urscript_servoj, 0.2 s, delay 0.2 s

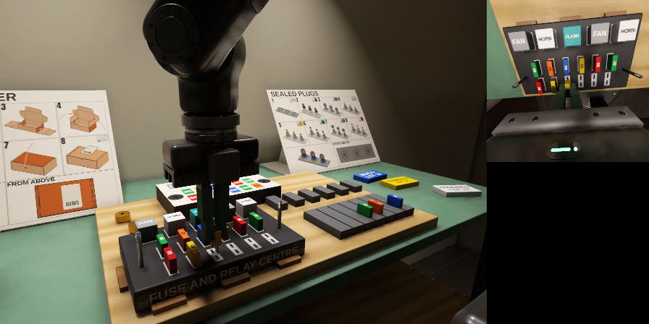R joints -48 38 101 0 41 50, 391 270 90, 0 0 -100, -3 -100 0, 8. Torso joints 466. Camera 71 415 270, 83 -50 -25, -51 -86 0
servoj([-0.8376, 0.6549, 1.7694, 0.0001, 0.7171, 0.8647])
rq_move(237)
set_torso([0.466])

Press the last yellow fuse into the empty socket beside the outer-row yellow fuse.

servoj([-0.8384, 0.6890, 1.7758, 0.0001, 0.6769, 0.8654])
rq_move(255)
